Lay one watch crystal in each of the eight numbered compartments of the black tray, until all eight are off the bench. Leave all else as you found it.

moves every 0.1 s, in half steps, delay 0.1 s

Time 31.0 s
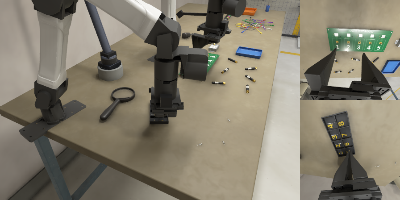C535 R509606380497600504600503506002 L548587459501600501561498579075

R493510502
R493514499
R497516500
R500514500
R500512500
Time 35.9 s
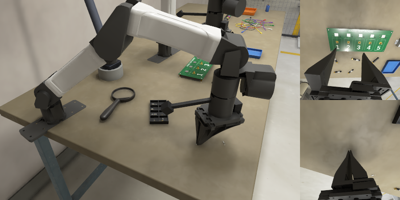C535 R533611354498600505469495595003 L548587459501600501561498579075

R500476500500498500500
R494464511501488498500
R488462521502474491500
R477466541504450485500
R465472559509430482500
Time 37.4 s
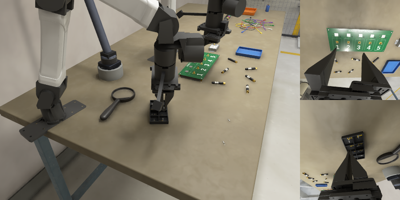C535 R511605385498595531400499497003 L548587459501600501561498579075

hold
R499500502500500500500
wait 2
R499504504
R499512504500498500500
R497518503
R499522502
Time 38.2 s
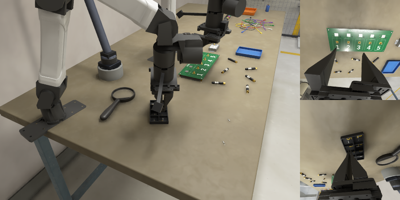C535 R510606386498595531400499495003 L548587459501600501561498579075

R499522502
R500520503
hold
R499508502500500500506
hold
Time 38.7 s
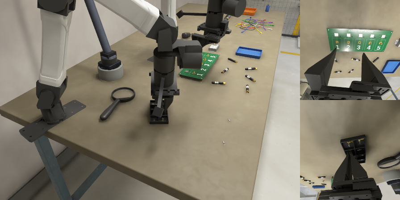C535 R511610386498595532400499495003 L548587459501600501561498579075

hold
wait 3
R497490503
R500476503
R517464498498496499500
R541458494495494496500
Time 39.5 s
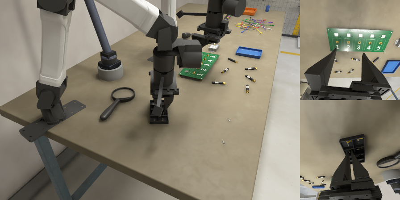C535 R510608386497595532400498495007 L548587459501600501561498579075

R570466492489488494500
R592484487485486493508
R607500485482482493500
R613506483481480492500
R617508481482480491500
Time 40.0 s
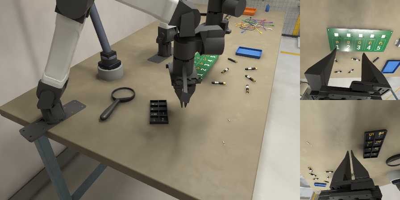C535 R525602384500597524401503487007 L548587459501600501561498579075

R616510480483480489500
R605516481485482490500
R585520484488484493500
R557522487489490494500
R535518495494494495500
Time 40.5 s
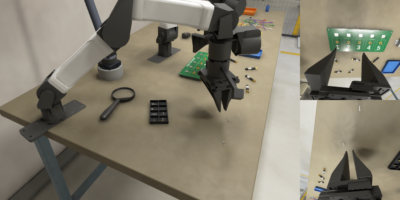C535 R553604380505599510405508471015 L548587459501600501561498579075

R517510495
R510510500
R504510501500498500500
hold
hold
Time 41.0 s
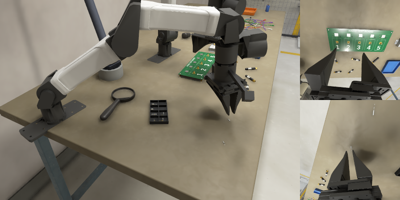C535 R560606378508599508406510467015 L548587459501600501561498579075

hold
R499508492490504500500
R498512486483508496500
R497516482480510497500
R496512486481510498500
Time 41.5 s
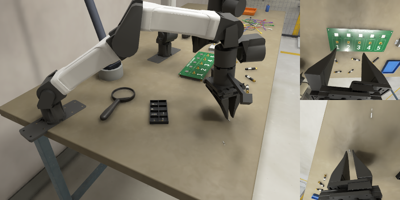C535 R559608377509600502405509469015 L548587459501600501561498579075

R498510493
R500510500494502498500
R500512503
R499514502
R497518500
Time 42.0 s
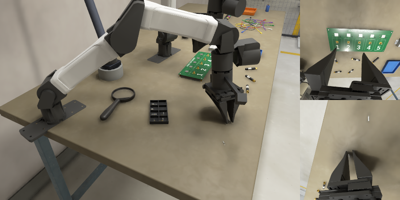C535 R559611375511599492404508472015 L548587459501600501561498579075

R497524503502500501491
hold
hold
R499520504502500501497
hold
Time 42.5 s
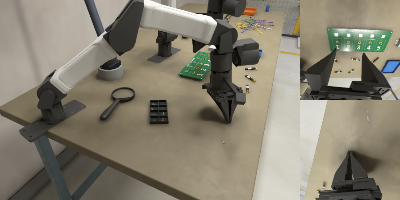C535 R559611375511599492404508473003 L548587459501600501561498579075

hold
hold
hold
R499498504
R496476505
R484466510499506502500
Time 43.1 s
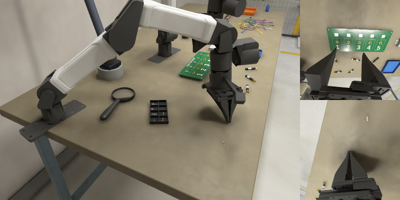C535 R558611375511599492404508473002 L548587459501600501561498579075

R466470517497512500500
R438474522493524499500
R412476524487534500500
R391484530484540500500
R378490533483544502500
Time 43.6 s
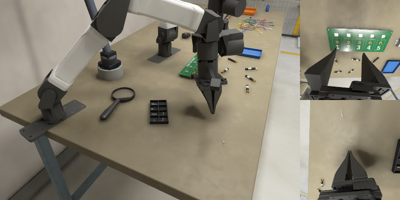C535 R544605380507598484401505490002 L548587459501600501561498579075

R374496532482546503500
R382498529482544506500
R392502526484540507500
R406502522486534504500
R435502514490524502500
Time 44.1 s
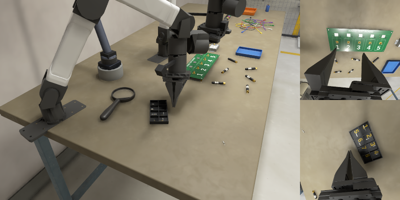C535 R516605387495595470403503525002 L548587459501600501561498579075

R463502508494514501500
R486502504497506500500
R493502499
hold
hold
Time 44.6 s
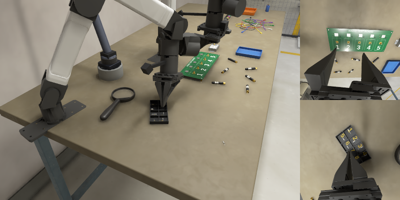C535 R510606389491594468406503533002 L548587459501600501561498579075

hold
R496500499
R493502499
R494508498
R498512499
R502514501
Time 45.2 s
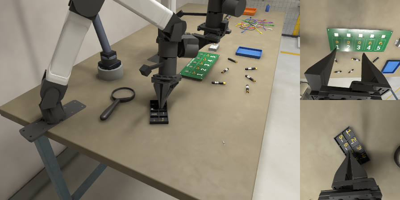C535 R508608389491594468406502534002 L548587459501600501561498579075

R502512501
R500510500
R498510499500500500510
R498510499499500502507
hold
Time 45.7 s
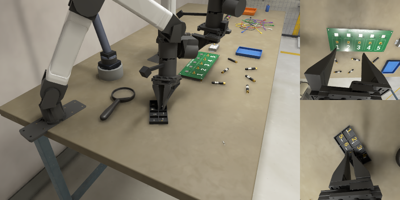C535 R509609388492594468406503533012 L548587459501600501561498579075

hold
hold
hold
hold
hold
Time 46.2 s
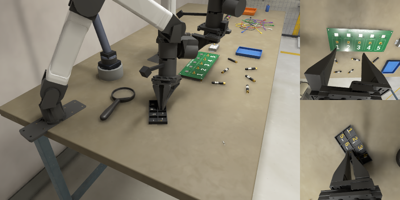C535 R509609388492594467406503533008 L548587459501600501561498579075

R497504503
R499496504502502501500
R503486500503508500500
R511480496506518499500
R522480489507534498500
R531484481510550498500
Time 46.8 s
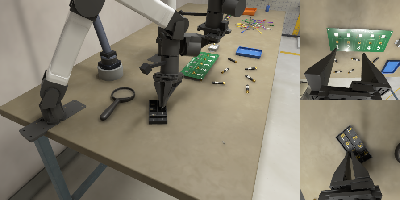C535 R509606388490594469408503538008 L548587459501600501561498579075

R539488470511566496500
R546490462513578493500
R551490456514588488500
R550492453514594486507
R553496450512600482500
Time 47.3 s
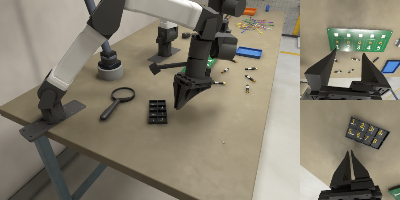C535 R521602380483598490450501587008 L548587459501600501561498579075

R551500449509600479500
R553502447505602481500
R551502449503600484500
R553506447498602483500
R551506449494600485500
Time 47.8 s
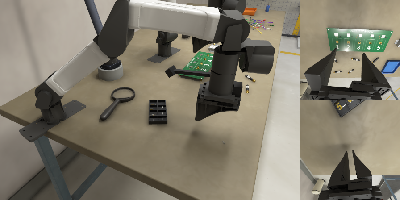C535 R534602368498600503533498594015 L548587459501600501561498579075

R548508454493594487500
R545510457489588488500
R537512463488576490500
R531512468488564493500
R525514479491550495500
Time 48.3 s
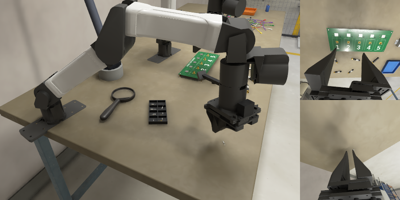C535 R544603358508599493588497547015 L548587459501600501561498579075

R520512485493540497500
R513510487494526498500
R508510491496516499500
R503510493
R502512494
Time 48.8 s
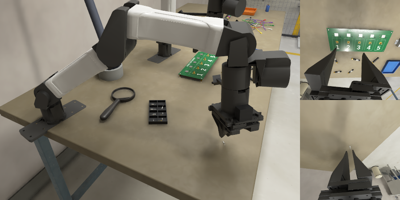C535 R548605355507599486597496524015 L548587459501600501561498579075

hold
hold
hold
R500516497
R501524496
R500528497
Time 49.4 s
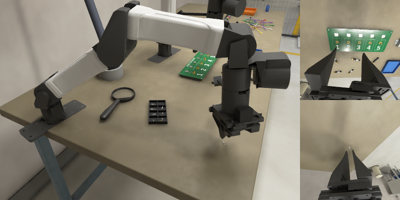C535 R548606355508599486597496523015 L548587459501600501561498579075

R500524497
R498522499
R498518499
R495520496
R494520498499502502491
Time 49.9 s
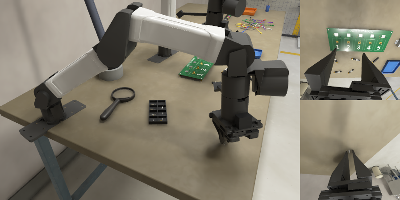C535 R549610355508599486597496523015 L548587459501600501561498579075

hold
hold
hold
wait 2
R500496500
R500474503
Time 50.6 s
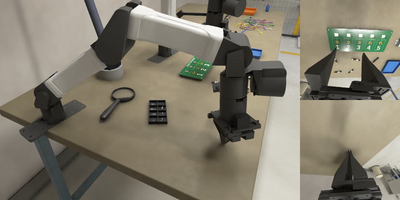C535 R548611355508599485597496523002 L548587459501600501561498579075

R494462508502502501500
R484464520502502501500
R462472544502504504500
R445478566502508504500
R428488583502510504500
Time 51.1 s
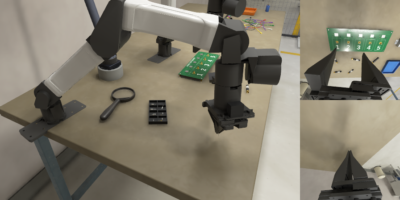C535 R543604361505599486598498521002 L548587459501600501561498579075

R419500591503510505500
R412500596503510505500
R412496594502510507500
R415496593503510505500
R423500590503510505500
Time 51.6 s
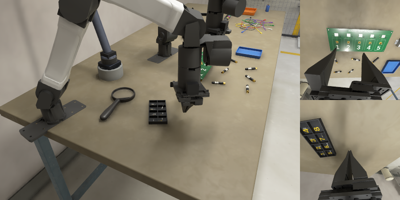C535 R523603383500599488599502513002 L548587459501600501561498579075

R432504576502510504500
R445506556500508503500
R460508537500504503500
R475506521
R488504511502502501500
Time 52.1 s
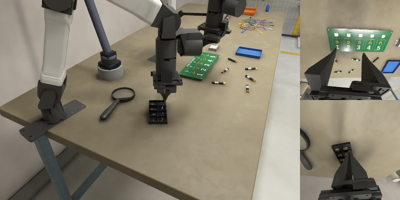C535 R510605398496599490600504507002 L548587459501600501561498579075

hold
hold
R499498502
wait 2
R495504503
R492508504
R492514504
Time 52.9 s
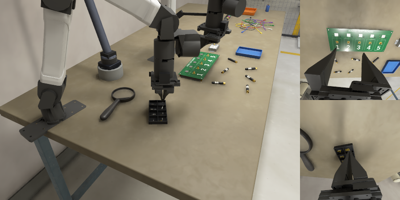C535 R509606399496599490600505507002 L548587459501600501561498579075

R497516503
R500516503
R502514501
R500512503
R497508503500498500506
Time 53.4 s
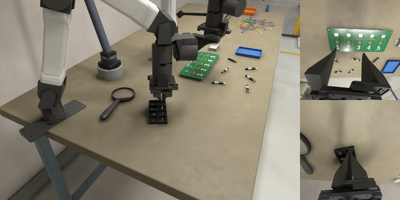C535 R508609399496599490600504506002 L548587459501600501561498579075

hold
hold
R497504503
hold
hold
R497490500
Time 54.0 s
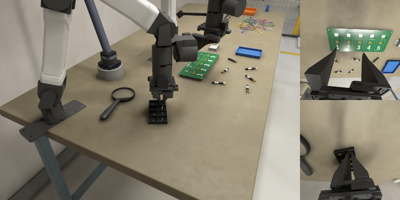C535 R508610399497599490600504507007 L548587459501600501561498579075

R497476500
R494454498503488500500
R491436492504474498500
R482420481507456498500
R474414472508440496540
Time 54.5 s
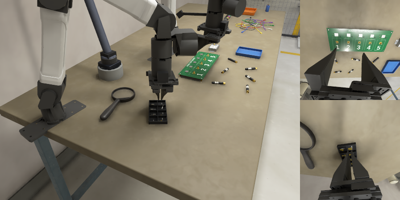C535 R506603398496600491599505515007 L548587459501600501561498579075

R469416465510430498540
R466424465511428499540
R468438469510432500540
R469450475508440499524
R478464482506456499500
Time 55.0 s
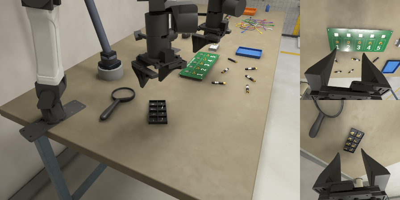C535 R499585390500600498576501565072 L548587459501600501561498579075

R486476489503474500500
R494488495501486498500
R498494499
hold
R500496500
